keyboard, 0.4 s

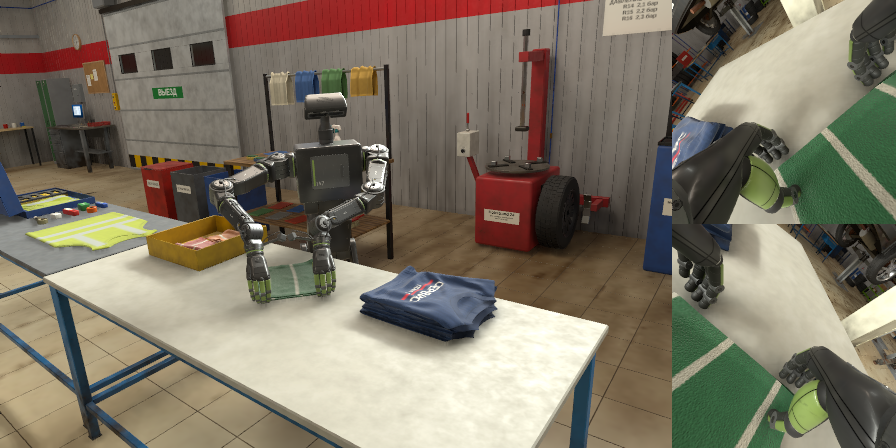R -289 712 1564, -2 100 6, 26 6 -96, 46, tips 15 16 124, 21 77 125, 4 77 125, -13 78 122, -28 80 110. L -100 713 1590, 0 100 6, -6 -6 100, 46, tips 15 -16 124, 21 -77 125, 4 -77 125, -12 -78 122, -28 -80 109. Base. Camera 729, -2 29 96, 100 6 0

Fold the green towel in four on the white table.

R> f3 x1 thumb 0 1 1
